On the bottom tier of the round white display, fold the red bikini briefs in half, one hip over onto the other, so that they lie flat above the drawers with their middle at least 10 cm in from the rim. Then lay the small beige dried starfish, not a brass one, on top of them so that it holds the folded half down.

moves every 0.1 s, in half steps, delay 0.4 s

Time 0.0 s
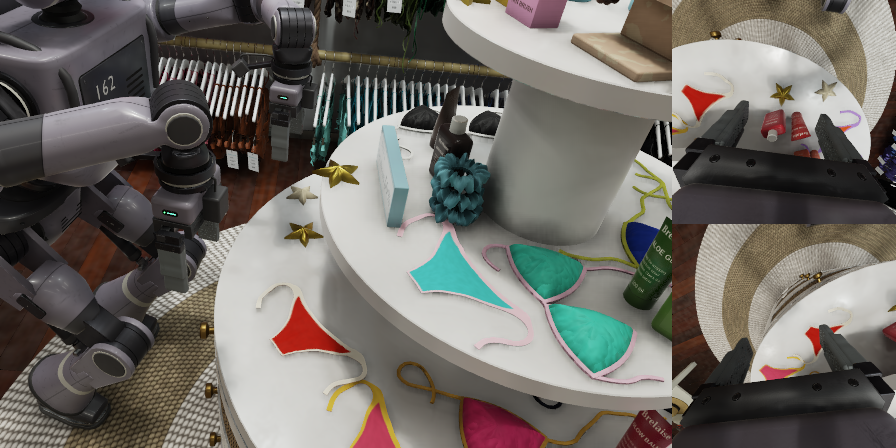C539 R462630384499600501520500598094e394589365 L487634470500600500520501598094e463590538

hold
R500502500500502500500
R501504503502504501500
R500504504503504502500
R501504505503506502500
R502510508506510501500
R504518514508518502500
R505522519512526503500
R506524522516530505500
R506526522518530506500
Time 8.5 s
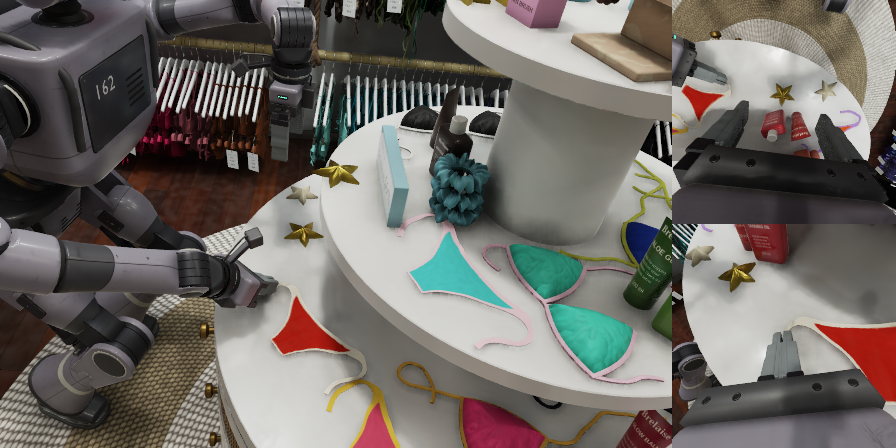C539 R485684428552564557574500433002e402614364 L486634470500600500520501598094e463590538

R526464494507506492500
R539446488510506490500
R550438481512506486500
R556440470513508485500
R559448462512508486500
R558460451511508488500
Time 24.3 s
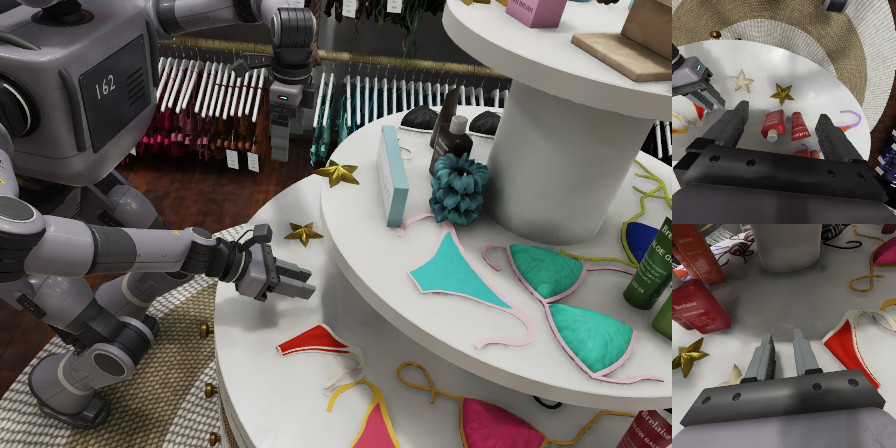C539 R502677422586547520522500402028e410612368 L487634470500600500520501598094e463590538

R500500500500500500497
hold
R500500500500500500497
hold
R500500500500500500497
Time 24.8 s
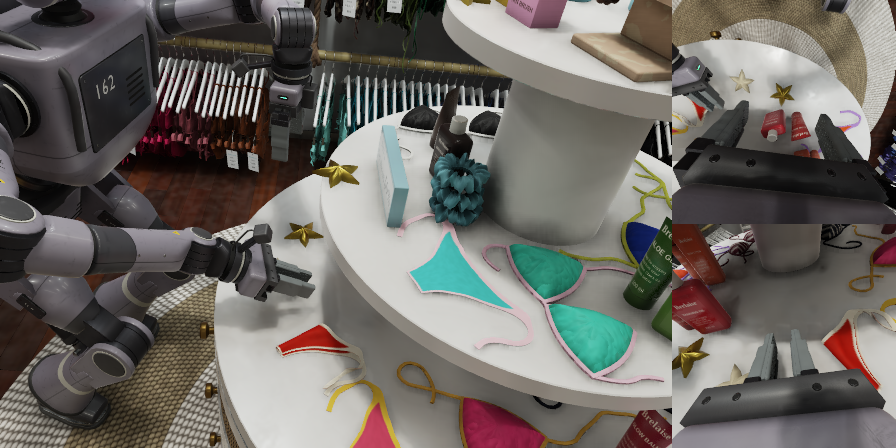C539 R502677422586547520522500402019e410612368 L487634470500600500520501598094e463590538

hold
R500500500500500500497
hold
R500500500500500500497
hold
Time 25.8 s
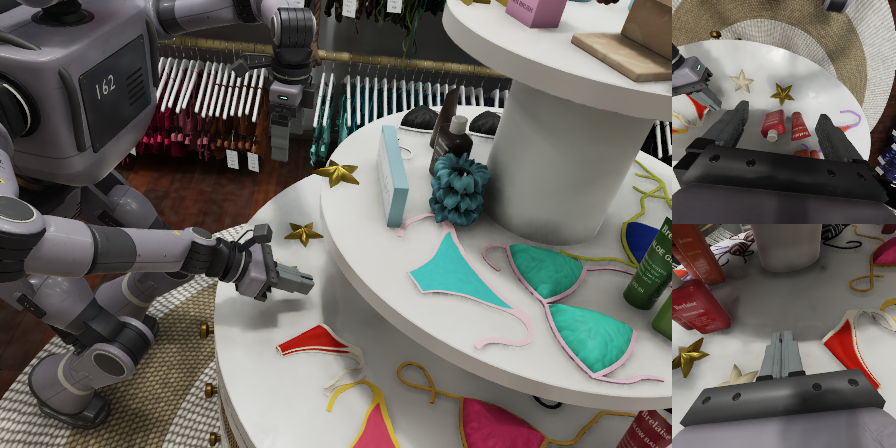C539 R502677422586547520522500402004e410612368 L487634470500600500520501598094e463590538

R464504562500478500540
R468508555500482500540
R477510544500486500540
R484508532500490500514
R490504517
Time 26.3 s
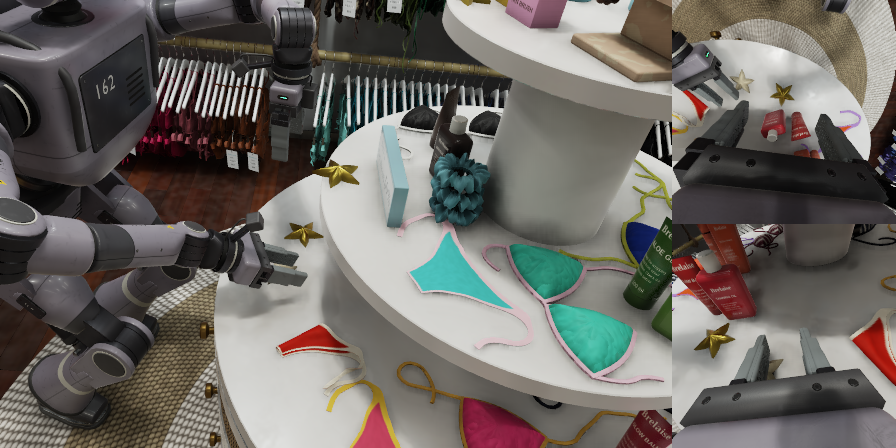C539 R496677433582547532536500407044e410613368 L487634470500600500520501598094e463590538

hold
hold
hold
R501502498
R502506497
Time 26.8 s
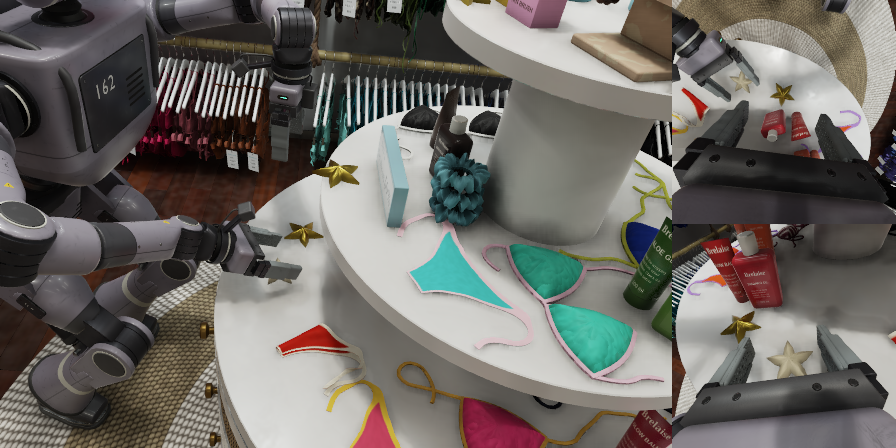C539 R491679442579547540545500411088e412615370 L487634470500600500520501598094e463590538

R502508497
R501506498500502500500
R501506498
R500510500
R500512500
R500510500
R500508500
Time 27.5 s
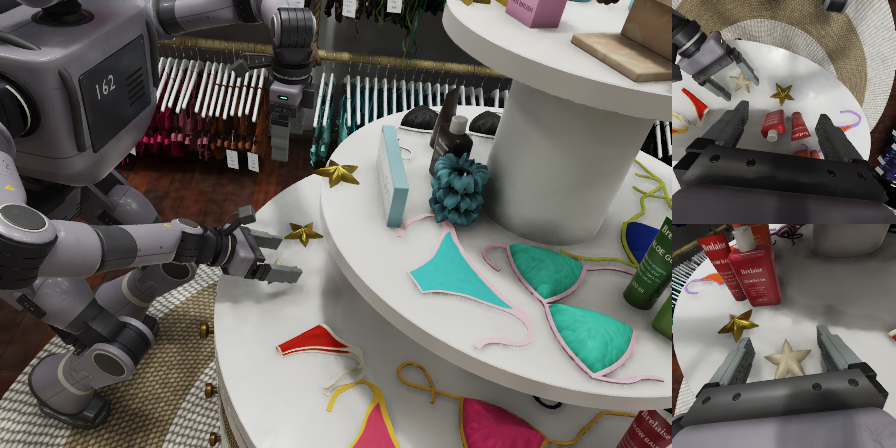C539 R491680441579547539544500410088e412616370 L487634470500600500520501598094e463590538

R500508500
R500510500
R500510500
R500508500
R500506500
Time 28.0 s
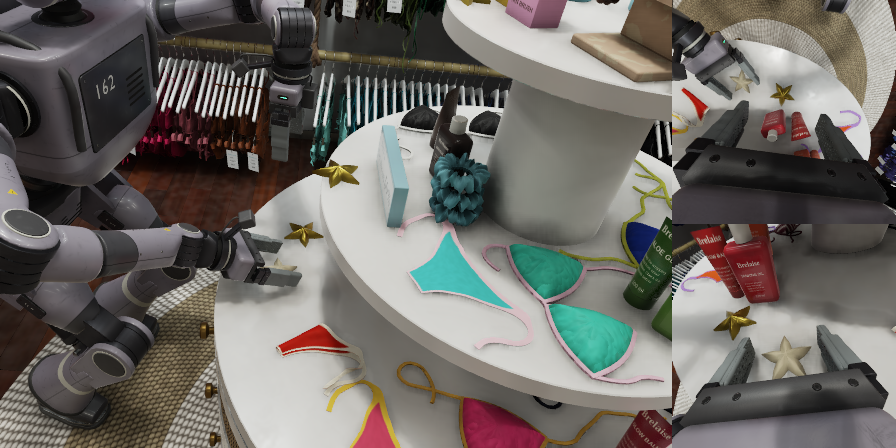C539 R491683442579547539544500410088e412618370 L487634470500600500520501598094e463590538

R500500500
hold
hold
hold
hold
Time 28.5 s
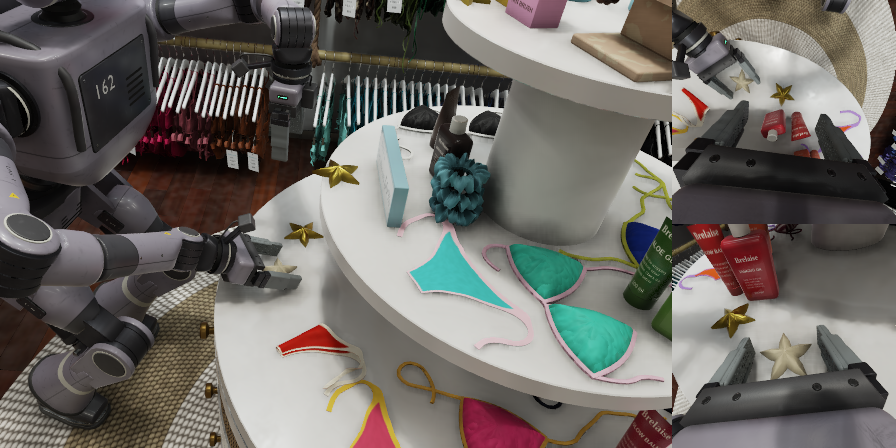C539 R491684441579547539544501410088e412620370 L486634470500600500520501598094e463590538

hold
hold
R500500500500500500497
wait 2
R500500500498500499497
hold
R500502500500500500497
hold
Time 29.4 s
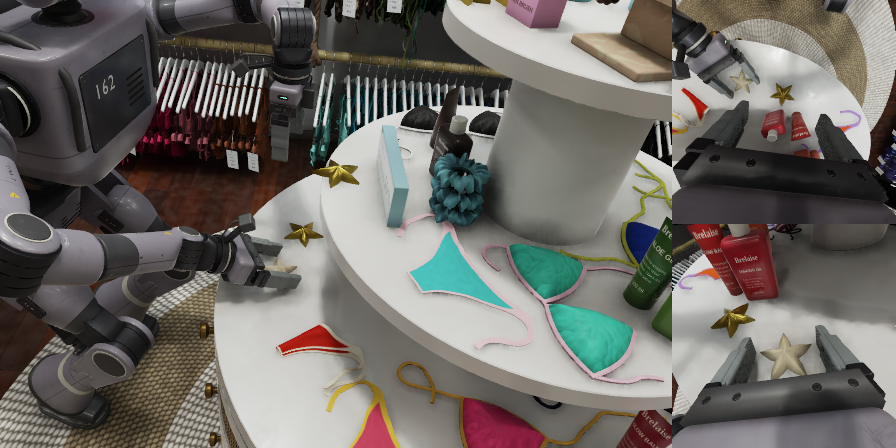C539 R491684441579547539544500410085e412619370 L487634470500600500520501598094e463590538

R500502500500500500497
hold
R500502500500500500497
hold
R501502498500500500497
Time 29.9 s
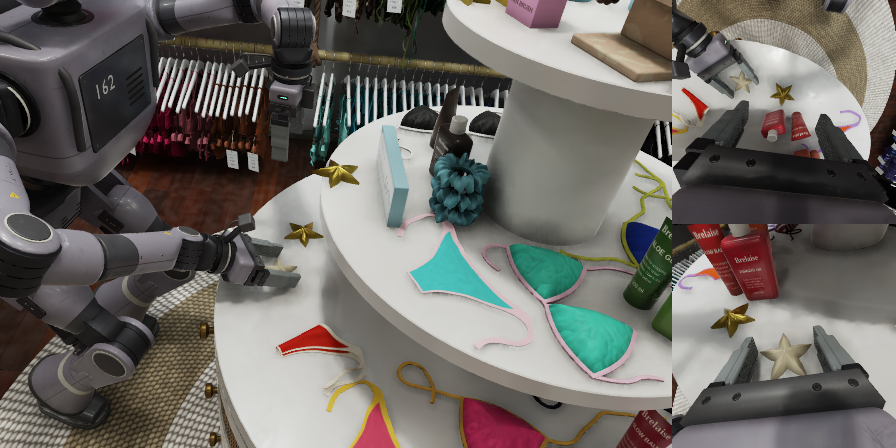C539 R491684442579547539544500410076e412620370 L487634470500600500520501598094e463590538

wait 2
R500500500
R500496500
R500490500
R497482498
R493480496
R493488496
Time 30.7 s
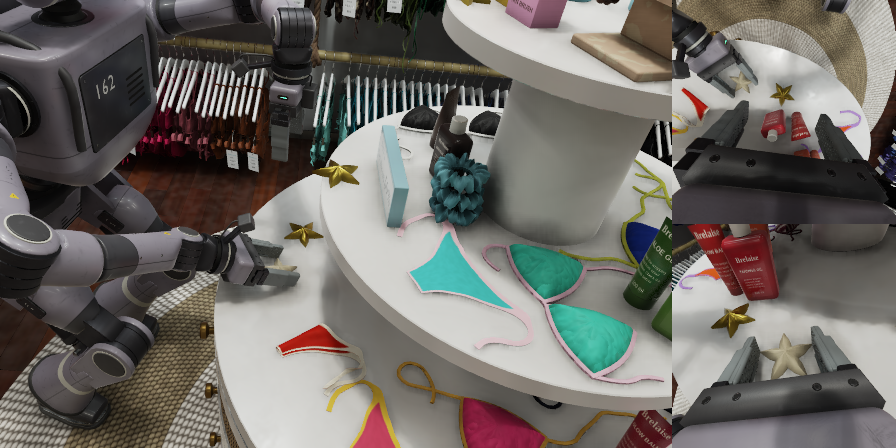C539 R491684441579547539544500410073e412620370 L487634470500600500520501598094e463590538

R498496499
hold
hold
R508494486500502500500
R517492471500504500500
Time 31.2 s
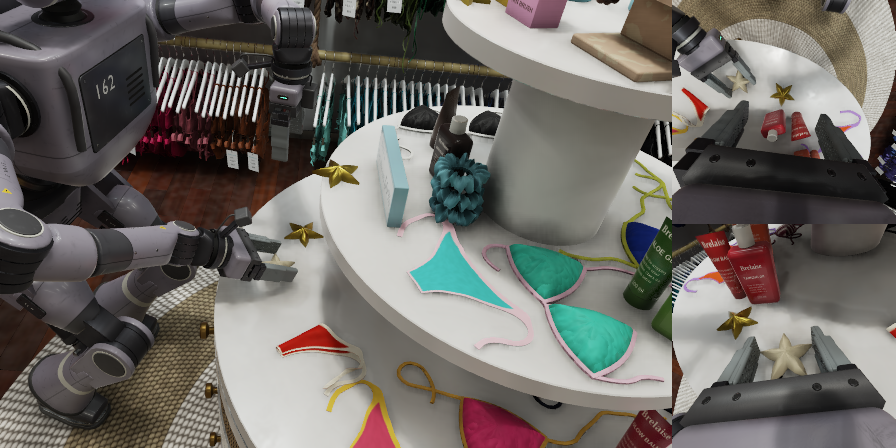C539 R490681441579547539544500410073e410617369 L487634470500600500520501598094e463590538

R526488450500506500500
R533486438500508500500
R536486433500510500500
R537488431499510502500
R537490431499510502500
R536494433499508502500
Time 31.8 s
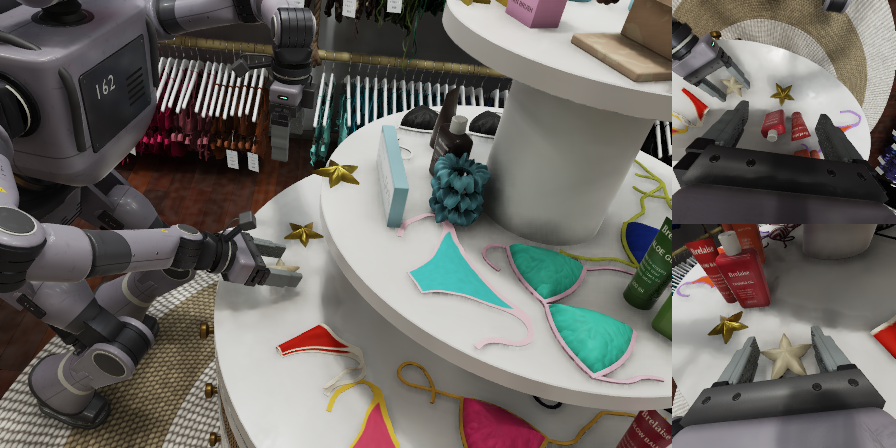C539 R494679433581547536541500409073e408615367 L487634470500600500520501598094e463590538

R534498437499508502500
R531500442500508500500
R526504450500508500500
R522508457499506502500
R518512469
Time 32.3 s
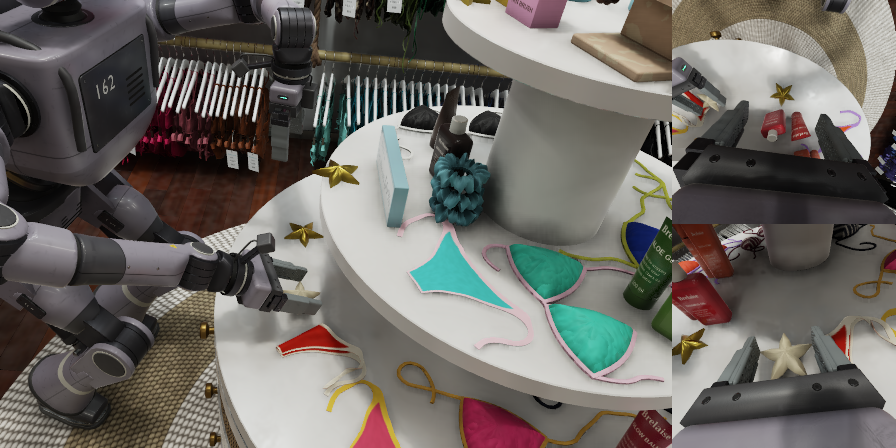C539 R504676416583548530534500406073e406612366 L487634470500600500520501598094e463590538

R513516477500502500500
R504512489
R501504498
hold
hold
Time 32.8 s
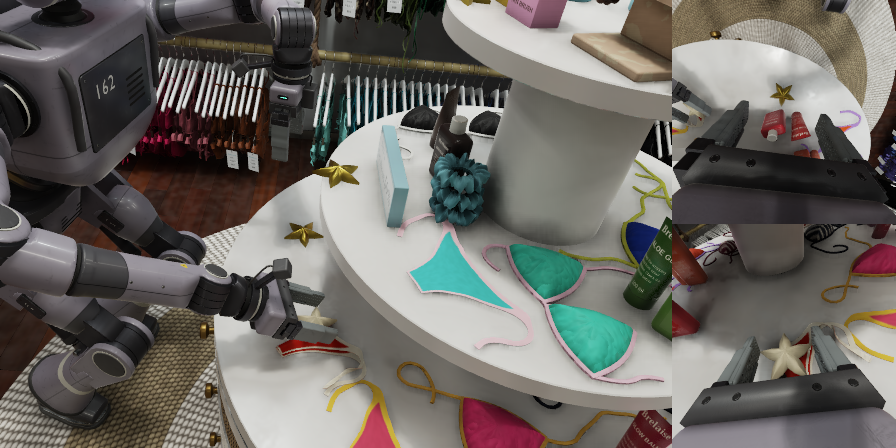C539 R511678403584549525529500404073e406614366 L487634470500600500520501598094e463590538

R502502501
R503504502
R505508503
R503510502
R500510500
R501508498
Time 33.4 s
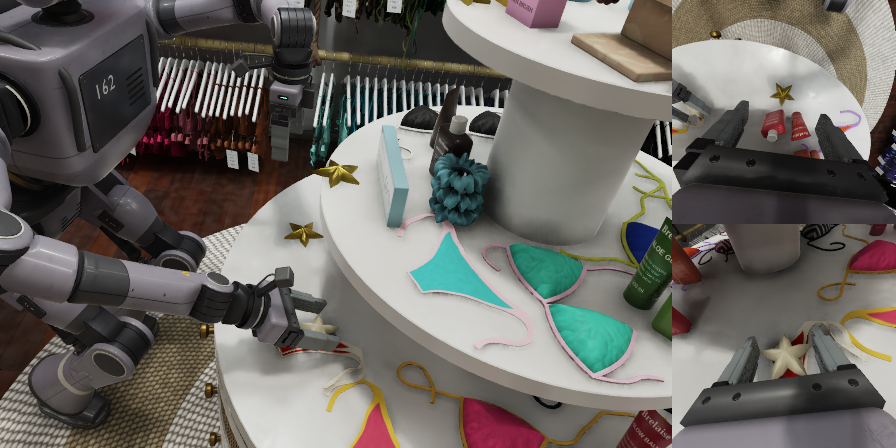C539 R511679402584548524528500404073e407616366 L487634470500600500520501598094e463590538

R499510497
R500510500
R500510500
R500510500
R500510500
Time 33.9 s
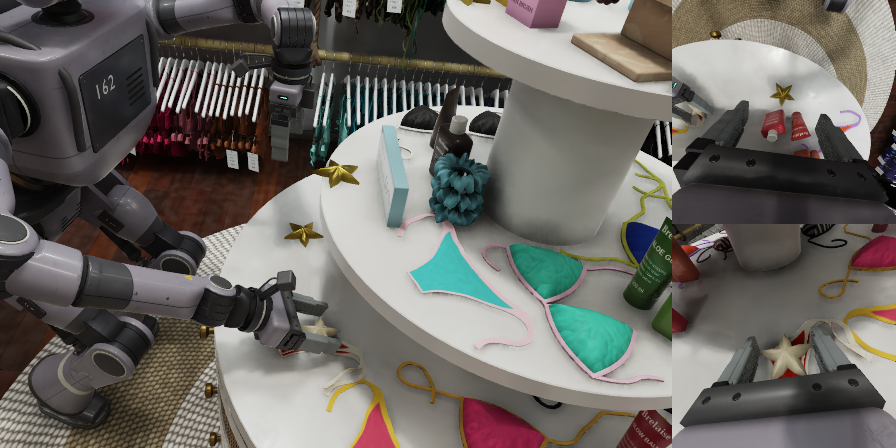C539 R512682402584548524528500404073e407618367 L487634470500600500520501598094e463590538

R500500500
hold
hold
hold
hold
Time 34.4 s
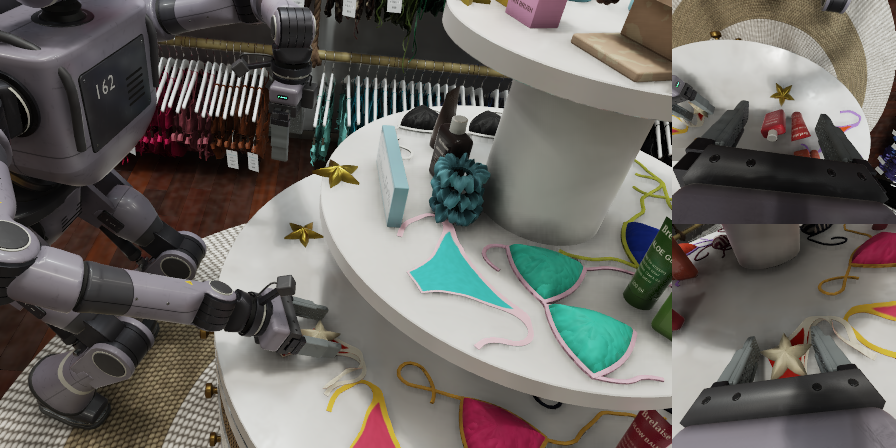C539 R512684402584548524528500404073e407621367 L486634470500600500520501598094e463590538

hold
R499500502
R499498502500500500507
hold
hold
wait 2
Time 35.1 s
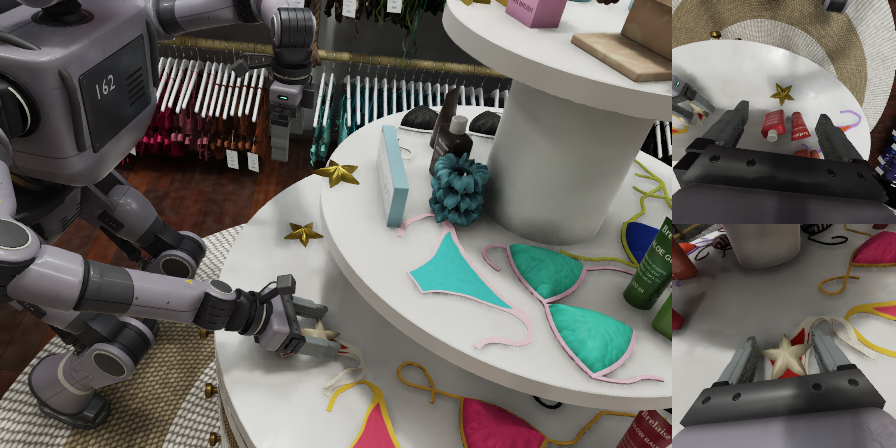C539 R512683402584548524528500404073e407620367 L487634470500600500520501598094e463590538

hold
R498496499500500500504
R495482497
R486468496501498503505
R470454492500498504500
R454450487499498506504
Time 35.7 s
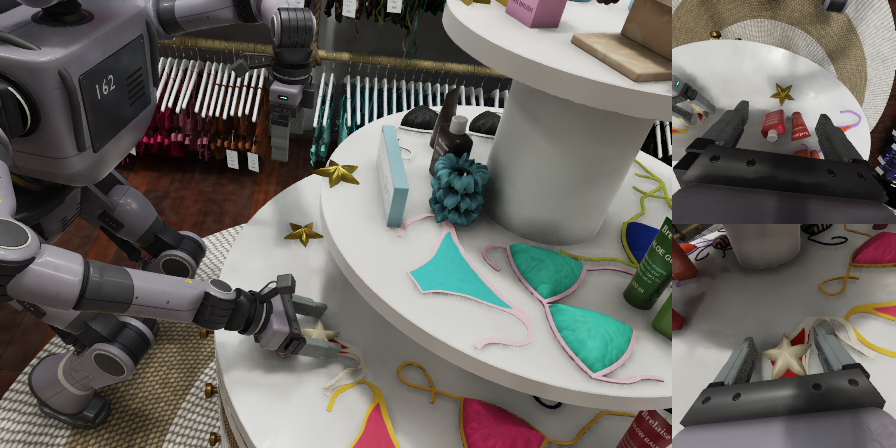C539 R512683402584548524528500404080e407620367 L487634470500600500520501598094e463590538

R442452485498500508500
R438456483497500510500
R451466485498500508500e460452493
R468480491499500506500e464482491
R486492496
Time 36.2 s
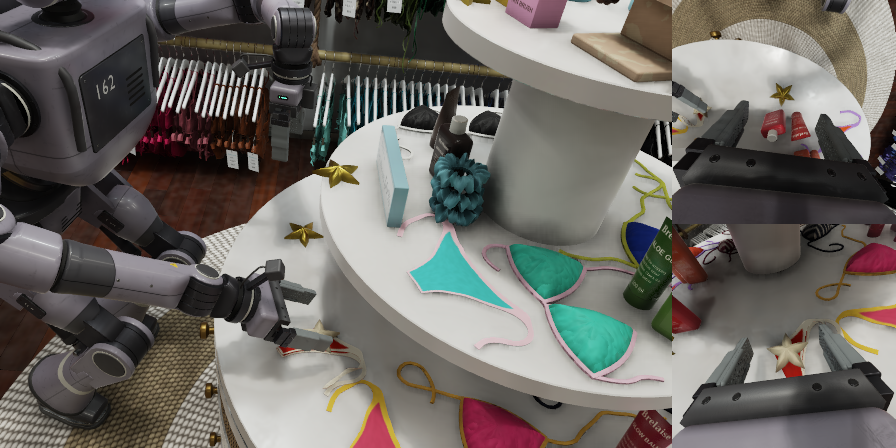C539 R506674400582551525529500404093e402608364 L487634470500600500520501598094e463590538

hold
R500500500
hold
hold
hold
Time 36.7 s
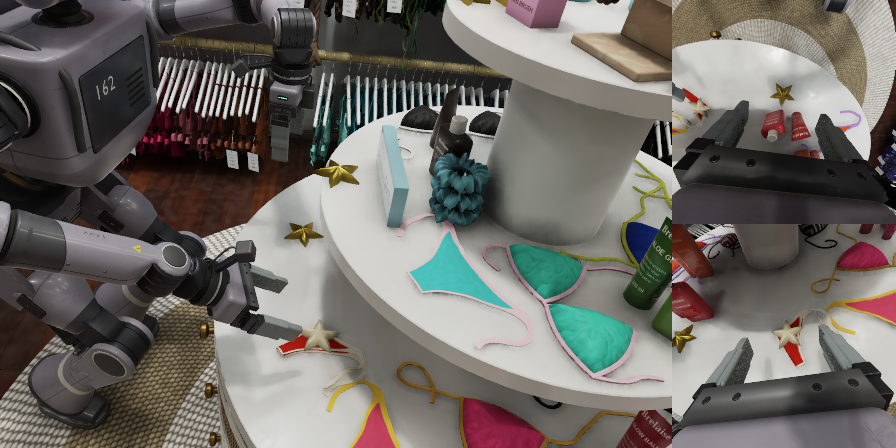C539 R494666397579556524528500404093e393597362 L487634470500600500520500598094e463590538

hold
hold
hold
hold
hold
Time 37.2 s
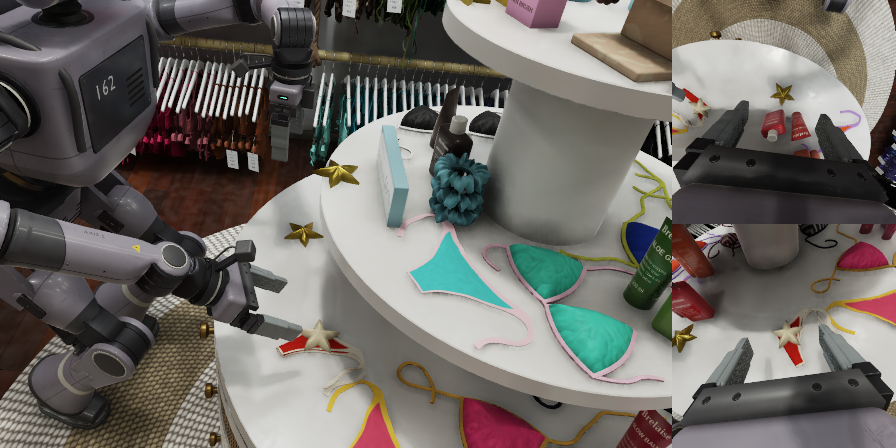C539 R494666397579556524529500404093e393597362 L487634470500600500520501598094e463590538

hold
hold
hold
hold
hold
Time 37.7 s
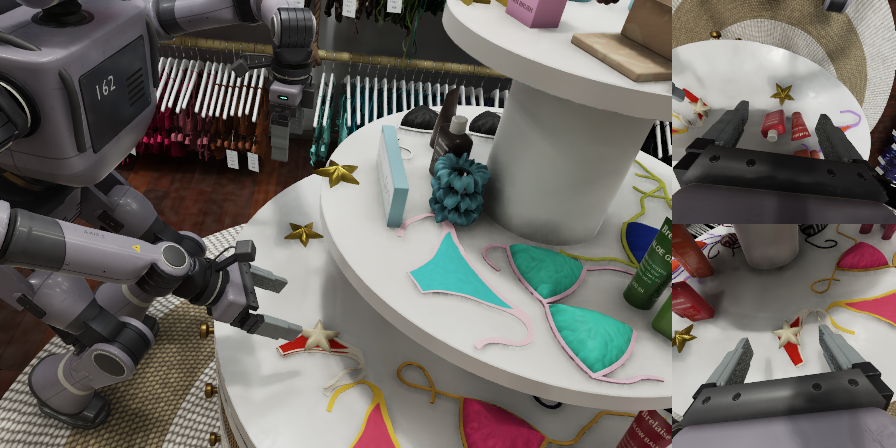C539 R494666397579556524529500404093e393597362 L487634470500600500520501598094e463590538

done
